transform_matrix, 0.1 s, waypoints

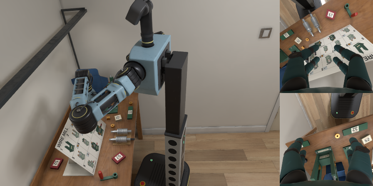R 292 -289 990, 0 0 -100, 0 100 0, 112, tips 19 -66 131, 19 66 131, -19 66 131, -19 -66 131. L 330 238 1140, -1 0 -100, 16 99 0, 37, tips 19 27 131, 19 -26 131, -19 -26 131, -19 26 131. Base. Camera -303 967 1897, 33 -74 -59, -93 -35 -8
right matrix: -1.000 0.000 -0.004 0.292 0.000 1.000 -0.001 -0.289 0.004 -0.001 -1.000 0.990; gripper: 0.112; thumb: 0.019 -0.066 0.131; index: 0.019 0.066 0.131; middle: -0.019 0.066 0.131; ring: -0.019 -0.066 0.131
left matrix: -0.987 0.162 -0.006 0.330 0.162 0.987 0.001 0.238 0.006 0.000 -1.000 1.140; gripper: 0.037; thumb: 0.019 0.027 0.131; index: 0.019 -0.026 0.131; middle: -0.019 -0.026 0.131; ring: -0.019 0.026 0.131
base: 0.000 0.000 0.000

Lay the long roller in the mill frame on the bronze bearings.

right matrix: -1.000 0.000 -0.001 0.291 0.000 1.000 0.001 -0.290 0.001 0.001 -1.000 0.990
left matrix: -0.988 0.156 -0.004 0.330 0.156 0.988 0.004 0.237 0.005 0.004 -1.000 1.140; gripper: 0.036; middle: -0.019 -0.027 0.132
base: -0.009 0.048 0.171
